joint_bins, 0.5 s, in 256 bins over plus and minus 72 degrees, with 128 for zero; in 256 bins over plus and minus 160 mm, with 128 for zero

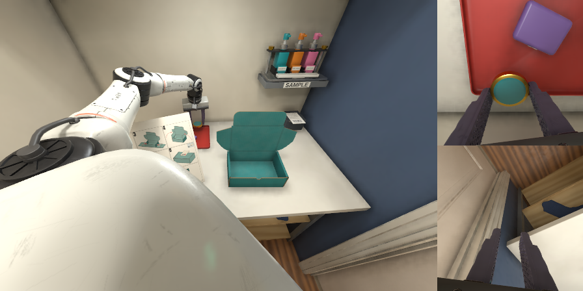R joints 120 51 -111 118 92 -71 52, 478 -192 240, 34 8 -94, -24 97 0, 30. L joints 89 66 -113 47 -84 63 -133, 482 696 64, 10 22 -97, -90 43 0, 57. Torso joints 383. Base. Head 50 44. Camera 123 64 557, 46 56 -69, 77 -64 0

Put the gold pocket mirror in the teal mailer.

128 128 128 128 128 128 128 59 152 139 122 156 115 143 144 106 128 128 128 128 128 128
